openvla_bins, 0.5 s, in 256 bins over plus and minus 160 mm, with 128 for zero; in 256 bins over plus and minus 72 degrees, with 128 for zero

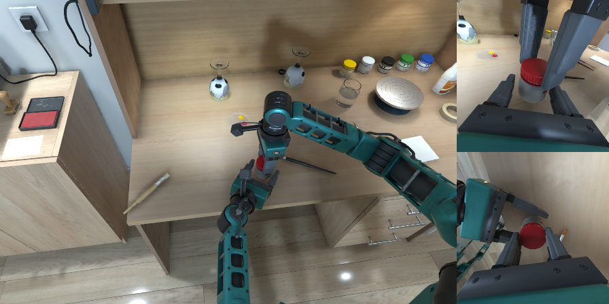R 105 27 806, -2 59 81, -15 -80 58, 48. L 103 53 843, 45 -53 72, 88 39 -26, 68. Camera 771, 2 -59 -81

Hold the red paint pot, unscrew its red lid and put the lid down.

128 128 128 128 128 128 102 129 128 128 128 128 128 74
